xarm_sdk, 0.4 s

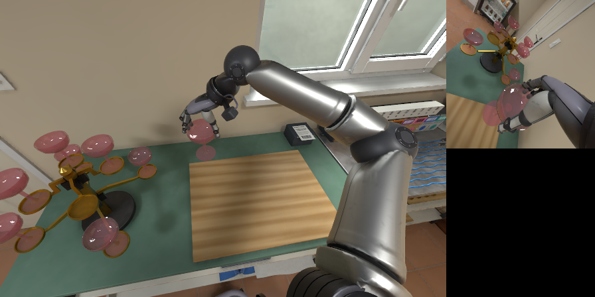R 486 -103 386, 1 -1 -100, 59 81 0, 76, tips 12 -6 104, 18 85 106, 3 81 105, -11 77 102. Base. Head -21 46. Camera 127 -28 696, 65 -25 -72, -36 -93 0
arm.set_servo_cartesian([486.5, -103.2, 386.4, -179.8, 0.9, 143.9])
arm.set_gripper_position(806)
arm.move_thumb(12.2, -6.3, 104.2)
arm.move_index(18.1, 85.1, 105.6)
arm.move_middle(3.5, 80.6, 105.4)
arm.move_ring(-10.9, 76.8, 102.5)
base.move(0.0, 0.0, 0.0)
head.move(-21.1, 46.0)

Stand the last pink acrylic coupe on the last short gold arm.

arm.set_servo_cartesian([485.7, -104.9, 386.6, -180.0, 0.8, 143.8])
arm.set_gripper_position(648)
arm.move_thumb(11.6, 8.0, 106.3)
arm.move_index(16.9, 77.7, 107.4)
arm.move_middle(4.6, 73.0, 105.7)
arm.move_ring(-10.5, 75.8, 102.5)
base.move(-5.6, 29.6, 5.5)
